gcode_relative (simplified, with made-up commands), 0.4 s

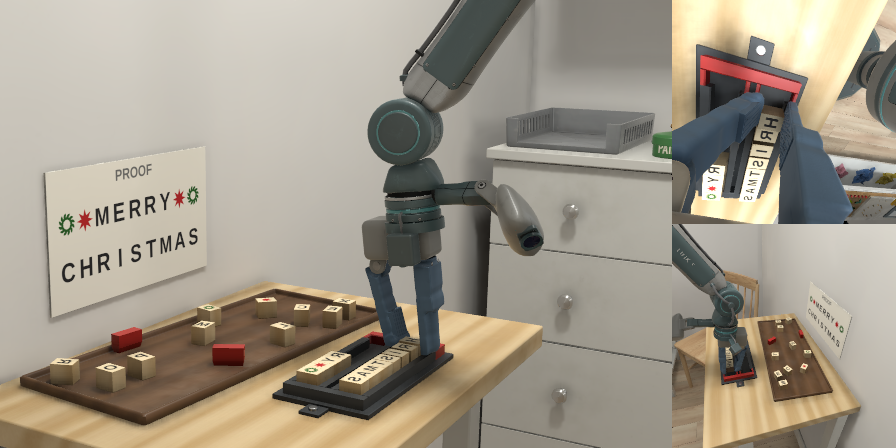R 457 91 30, -13 1 -99, -99 4 13, 24. Camera 57 1133 394, 44 -88 -20, -89 -45 1

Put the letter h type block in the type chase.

G91 G1 X0.3 Y5.9 Z-1.0 A0.0 B0.0 C0.0 S15.1
